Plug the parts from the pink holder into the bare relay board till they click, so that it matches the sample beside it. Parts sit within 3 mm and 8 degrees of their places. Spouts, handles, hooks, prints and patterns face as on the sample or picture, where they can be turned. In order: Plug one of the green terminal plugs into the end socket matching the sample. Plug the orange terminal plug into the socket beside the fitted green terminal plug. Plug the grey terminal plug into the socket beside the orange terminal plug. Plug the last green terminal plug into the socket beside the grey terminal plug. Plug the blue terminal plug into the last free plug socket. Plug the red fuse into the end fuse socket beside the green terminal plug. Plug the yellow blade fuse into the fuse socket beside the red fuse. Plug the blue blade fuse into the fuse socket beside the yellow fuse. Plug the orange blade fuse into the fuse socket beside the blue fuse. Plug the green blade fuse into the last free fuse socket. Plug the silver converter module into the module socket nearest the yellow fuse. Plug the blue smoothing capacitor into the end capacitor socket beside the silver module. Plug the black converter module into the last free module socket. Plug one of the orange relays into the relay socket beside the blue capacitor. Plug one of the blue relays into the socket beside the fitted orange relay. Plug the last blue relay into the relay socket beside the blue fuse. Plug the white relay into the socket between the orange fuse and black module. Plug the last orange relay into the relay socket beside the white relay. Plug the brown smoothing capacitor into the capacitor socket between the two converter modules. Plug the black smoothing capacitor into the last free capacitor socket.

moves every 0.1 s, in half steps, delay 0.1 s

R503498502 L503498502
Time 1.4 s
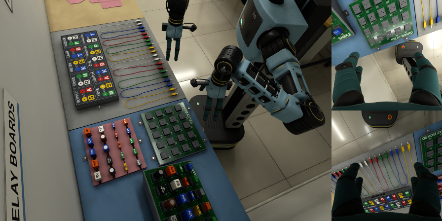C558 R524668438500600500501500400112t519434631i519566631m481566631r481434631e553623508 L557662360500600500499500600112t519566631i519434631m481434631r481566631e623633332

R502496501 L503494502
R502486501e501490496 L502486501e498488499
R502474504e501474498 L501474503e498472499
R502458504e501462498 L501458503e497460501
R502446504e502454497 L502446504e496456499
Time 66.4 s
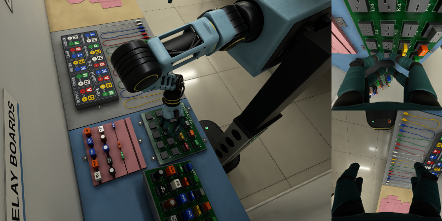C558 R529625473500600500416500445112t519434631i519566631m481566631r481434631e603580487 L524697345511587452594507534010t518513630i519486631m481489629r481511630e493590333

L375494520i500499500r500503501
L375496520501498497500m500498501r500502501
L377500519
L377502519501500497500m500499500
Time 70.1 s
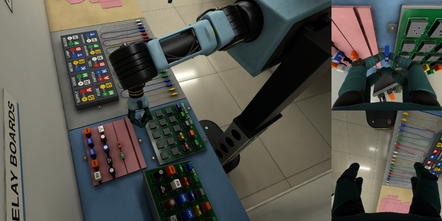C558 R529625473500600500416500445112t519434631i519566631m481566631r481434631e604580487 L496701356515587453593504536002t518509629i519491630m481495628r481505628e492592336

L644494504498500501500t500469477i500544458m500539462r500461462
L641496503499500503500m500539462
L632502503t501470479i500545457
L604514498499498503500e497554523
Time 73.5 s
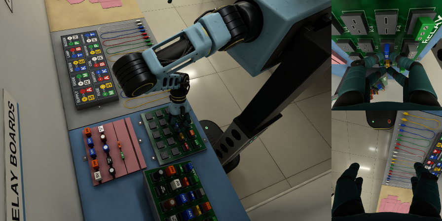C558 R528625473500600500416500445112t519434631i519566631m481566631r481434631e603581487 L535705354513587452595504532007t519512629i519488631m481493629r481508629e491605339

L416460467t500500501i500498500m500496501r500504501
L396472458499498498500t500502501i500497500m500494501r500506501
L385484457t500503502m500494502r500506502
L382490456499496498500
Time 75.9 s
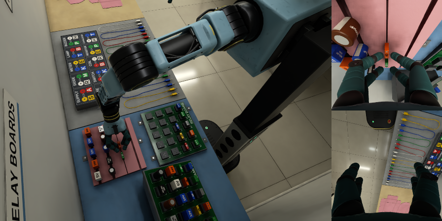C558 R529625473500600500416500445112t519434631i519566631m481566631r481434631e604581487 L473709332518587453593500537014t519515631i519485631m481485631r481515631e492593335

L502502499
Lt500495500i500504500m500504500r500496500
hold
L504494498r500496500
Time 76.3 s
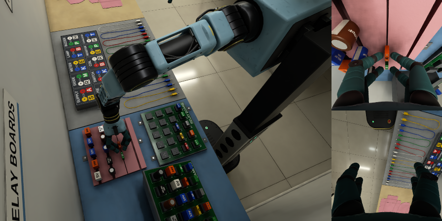C558 R529625473500600500416500445112t519434631i519566631m481566631r481434631e604581487 L473710332518587453593500537012t519514631i519486631m481486631r481515631e492594336

L504486498t500496498i500506498m500506498r500494498
L507476501t500486493i500521490m500520490r500479490
L526470515t500478487i500533479m500531479r500468479
L551466532t500478487i500533477m500528480r500472480
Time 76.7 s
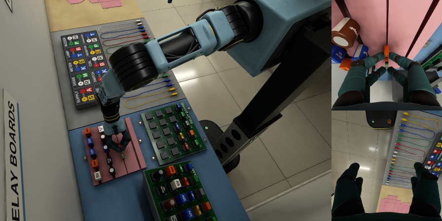C558 R528625473500600500416500445112t519434631i519566631m481566631r481434631e604581487 L473708332518587453593500537004t519510630i519489630m481494629r481506629e492593335

L581470549t500479489i500532479m500527482r500474482
L600474563499500503500
L611482569t500479489r500474482
L615484572497498503500
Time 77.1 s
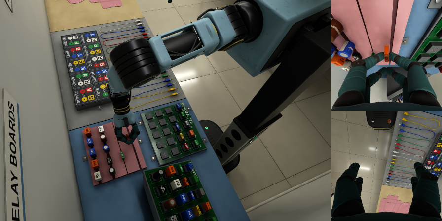C558 R529625473500600500416500445112t519434631i519566631m481566631r481434631e604581487 L484703339517587453593501536002t519509629i519490630m481495628r481505628e493588333

L617488571499498503500t500480489i500531480m500526483r500475483
L617490571499500503500t500477486i500535474m500530478r500470478
L617492571499500503500t500470479i500543461m500538465r500462465
L615494572499500503500t500469477i500544458m500539462r500461462
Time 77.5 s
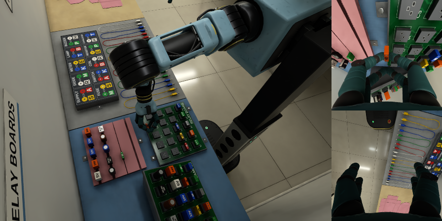C558 R529625473500600500416500445112t519434631i519566631m481566631r481434631e603581487 L504701352515587452593504536002t519509629i519490630m481495628r481505628e492590334

L615498572499498503500
L608504566499500503500e490578546
L586516545
L556526523
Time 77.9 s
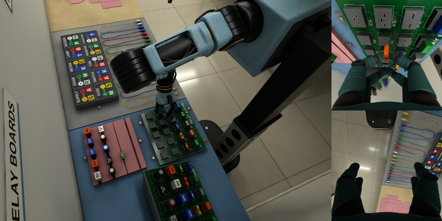C558 R529625473500600500416500445112t519434631i519566631m481566631r481434631e603581487 L524700364514586452593506536001t519508629i519490630m481496628r481504628e491602340

L529522507
hold
hold
Lt500470478i500545457
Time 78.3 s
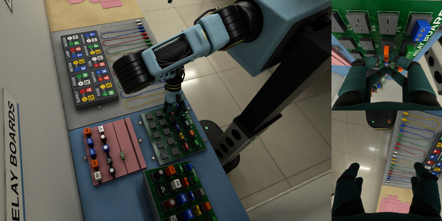C558 R529625473500600500416500445112t519434631i519566631m481566631r481434631e603581487 L531704367513586451593506536001t519508629i519490630m481496628r481504628e490609344

hold
hold
L504500498499504498500
L503502497501508497500
L504504494
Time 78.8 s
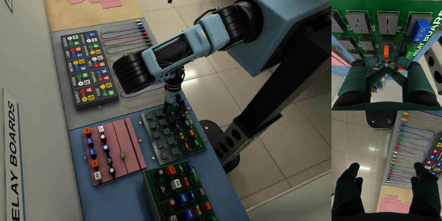C558 R529625473500600500416500445112t519434631i519566631m481566631r481434631e603581487 L531704367513586451593506536001t519508629i519491630m481496628r481504628e490609344

L504506494
L504508494
L503510497
L501512497
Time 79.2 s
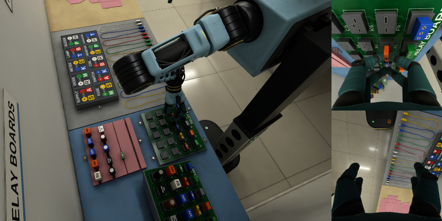C558 R529625473500600500416500445112t519434631i519566631m481566631r481434631e603581487 L531705366513586451594505533001t519508629i519491630m481496628r481504628e491610344

L499516498
L499518498
L498522496t500470480
Lt500469478i500544458
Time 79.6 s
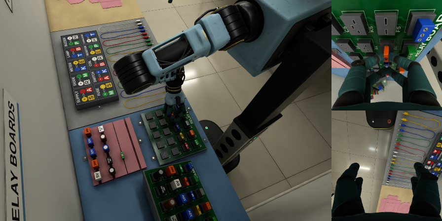C558 R529625473500600500416500445112t519434631i519566631m481566631r481434631e603581487 L531706366512587452594505533001t519508629i519491630m481496628r481504628e491610344

hold
L501506497
L502500499
hold
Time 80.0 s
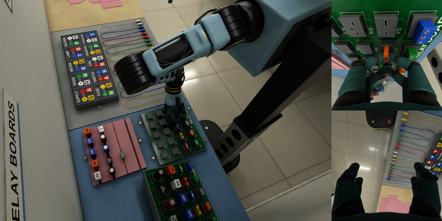C558 R529625474500600500416500445112t519434631i519566631m481566631r481434631e603581486 L531707366512587452594505533001t518508629i519491630m481496628r481504628e491611345

hold
hold
hold
L502500499t500483490i500527483m500524484r500476484
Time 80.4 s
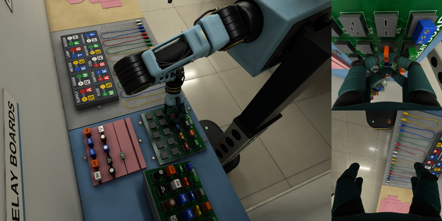C558 R529625473500600500416500445112t519434631i519566631m481566631r481434631e603581487 L531707366513587452594505533001t519508629i519491630m481496628r481504628e491611345

L502496499t500501500i500501500m500499500r500499500
L502482499t500502500i500498500m500498500r500502500
L498466496t500502500i500498500m500498500r500502500
L477452477
L451450454
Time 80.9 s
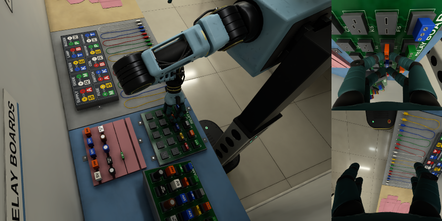C558 R528625473500600500416500445112t519434631i519566631m481566631r481434631e603581487 L531705366513587451594505533007t519511629i519488630m481492629r481507629e491609344

L426460432499500498500t500501501i500498500m500496501r500504501
L412474419t500503502i500498501m500495502r500506502
L405486413499498498500i500497501m500494502r500506502
L402492412t500503501r500505502
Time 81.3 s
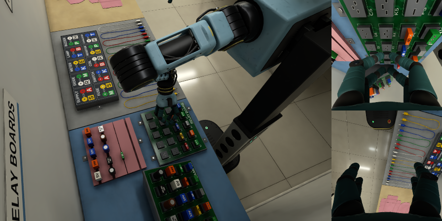C558 R529625473500600500416500445112t519434631i519566631m481566631r481434631e603581487 L519698356513586452594504533009t519512630i519487630m481490629r481510630e492594335

L402496412502498499500m500497501r500503501
L402500412502498499500
L402504412
L402508412500498500500m500499500r500501500
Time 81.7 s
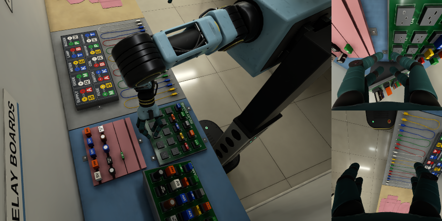C558 R529625473500600500416500445112t519434631i519566631m481566631r481434631e603581487 L502697341515587452594502534014t519515631i519485631m481486631r481514631e495582330

L403514414499498498500
L409522418
L428530436502498499500
L449536455
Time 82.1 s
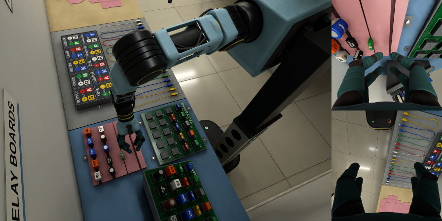C558 R529625473500600500416500445112t519434631i519566631m481566631r481434631e604581487 L485700326518586453593501536014t519515631i519485631m481485631r481515631e496581330

L474526476
L491514491
hold
hold
